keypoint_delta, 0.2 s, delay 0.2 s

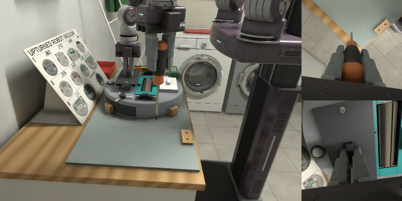R -82 308 841, 0 100 -1, 100 0 -5, 11. L 23 150 481, 0 100 0, 85 0 53, 30. Base. Camera 436, 1 46 89, 100 -3 0

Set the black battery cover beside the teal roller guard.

R573496504512500500491499501 L501499500492501495508500505 B500500500
